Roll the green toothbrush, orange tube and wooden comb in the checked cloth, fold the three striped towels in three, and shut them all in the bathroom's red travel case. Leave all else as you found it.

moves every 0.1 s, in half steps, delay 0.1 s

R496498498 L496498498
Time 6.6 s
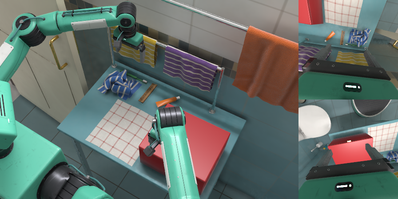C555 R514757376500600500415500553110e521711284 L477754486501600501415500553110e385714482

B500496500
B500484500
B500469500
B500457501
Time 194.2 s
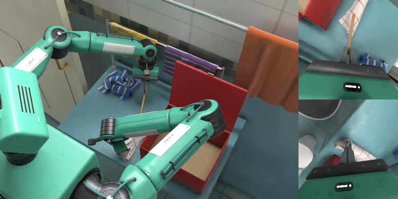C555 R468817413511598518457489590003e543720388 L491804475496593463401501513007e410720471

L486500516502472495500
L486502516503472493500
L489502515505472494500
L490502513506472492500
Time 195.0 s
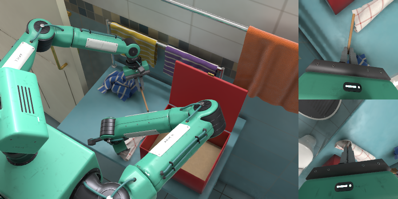C555 R468817413511598518457489590003e543720388 L487806482520593471405512471007e394717477

L495506511507474490500
L499506508505474489500
L499504508504474486500
R499498497 L497508507505474485500
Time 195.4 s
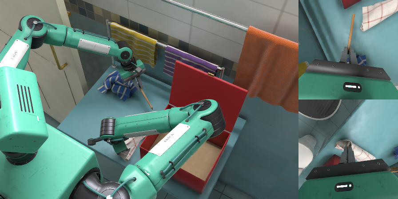C555 R468817413511598518457489590003e543720388 L486808485533592480414520453007e388714479

L497508507506472483500
Re500500500 L497510507506470481500e488486501
L499510508507470479500e490488502
L501512507506470481500e497498501
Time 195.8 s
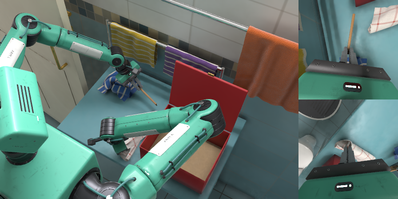C555 R468817413511598518457489590003e543720388 L486810487548588492429533438007e383712480

L499514506506472483500e500500500
L499518502505478485500e500510500
L502518501504484486500
L501522503502488490500
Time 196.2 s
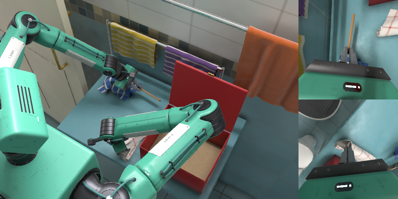C555 R468817413511598518457489590003e543720388 L486814489559580506448544427007e382711480

L501526503
L500526500e495542498
L503520499e499538497
L501516498
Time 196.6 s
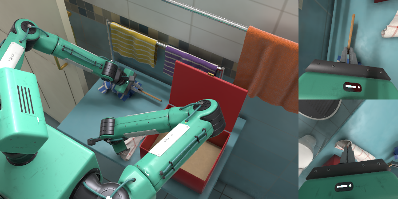C555 R468817413511598518457489590003e543720388 L487819490562578510453547425007e378721480

L499506497
hold
hold
hold
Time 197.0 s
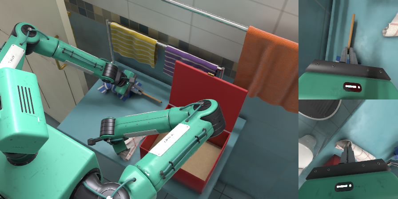C555 R468817413511598518457489590003e543720388 L487822490562578510453547425007e378724480

hold
hold
L500498496
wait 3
L500500496
L502504496e499516497
L501506498e499520497
L498506499e499518497
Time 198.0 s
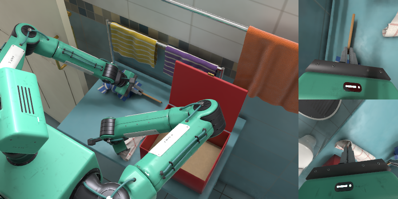C555 R468817413511598518457489590003e543720388 L487822490562578510453547425007e377726479

L499506497502500501500e499520497
L500506496e497522497
L500508496e497518497
L499498497e511494500
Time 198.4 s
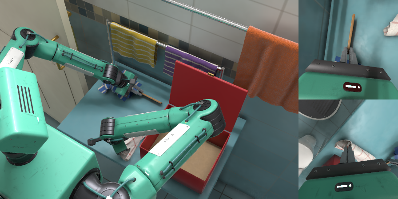C555 R468817413511598518457489590003e543720388 L487824490562578510453547425007e375730479

hold
hold
hold
hold
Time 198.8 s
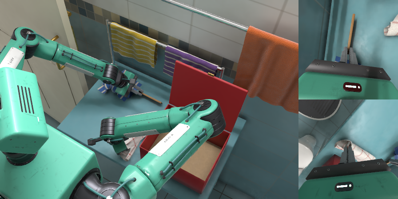C555 R468817413511598518457489590003e543720388 L487824490562578510453547425007e376729479

hold
L498496495500500500519e496508498
L496494494e492510499
L495494496
hold
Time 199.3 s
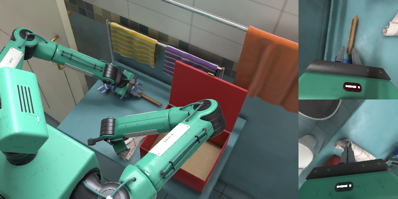C555 R468817413511598518457489590003e543720388 L486823490562578510453547425026e374730479

hold
hold
hold
hold
L495486496499502508500e508490501
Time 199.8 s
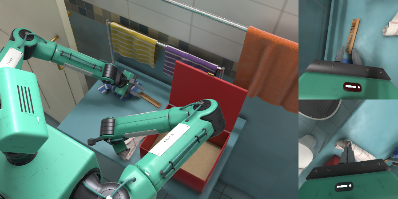C555 R468817413511598518457489590003e543720388 L486823490562578510453547425026e374730479

L491474496497504516503e512480503
L489460495496508524500e520460505
L487456494495512531503
L489460491497514527500
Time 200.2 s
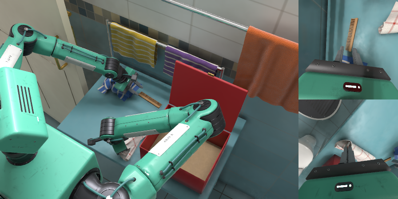C555 R468817413511598518457489590003e543720388 L484817490551586506444538426030e375725480

L491470487499514522500
L493478486501516518500
L496480485502518516500
L498482484503522512500
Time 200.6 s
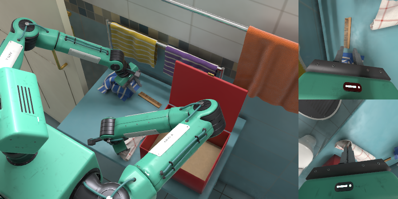C555 R468817413511598518457489590003e543720388 L482811487537593500431528433030e379718480

L499484482505524513500
L500486480506528511500
L502486481504530511500
L503486479505532509500e526492496
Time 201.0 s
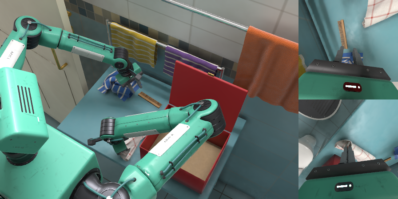C555 R468817413511598518457489590003e543720388 L482808484528596497417523449030e383716479

L505488478505534509500
L504488477505536509500
L504490477506536507500
L506490476506538505500
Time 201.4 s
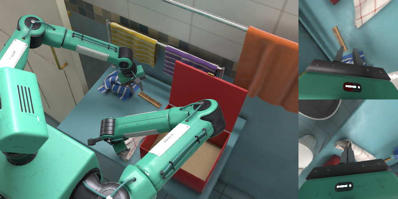C555 R468817413511598518457489590003e543720388 L484806479521598495405518473030e387714479

L506492476505538504500
L506492476505538504500e524496495
L506494476505538504500
L506494476505536502500
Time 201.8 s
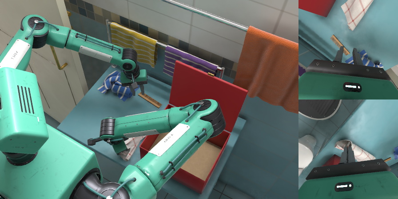C555 R468817413511598518457489590003e543720388 L485805475515599493401516502030e391713478

L506494476504534502500
L504494477504534502500
L504496477503534499500
L505498478503532499500
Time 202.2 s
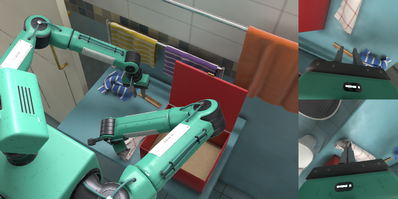C555 R468817413511598518457489590003e543720388 L486804470512599493405514529030e394713477

L505498478503530499500e515502496
L505498480503528497500e512502497
L503498479503530497500e505502498
L503500479503530497500e512506497
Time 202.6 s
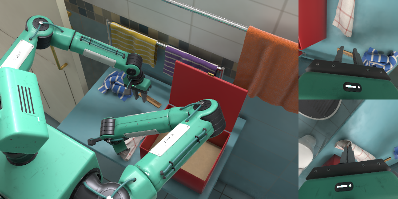C555 R468817413511598518457489590003e543720388 L488804466512599492414514550030e396713477

L505500480503530497500
L505500478503530497500
L505500478503530497500
L505502480504530495500
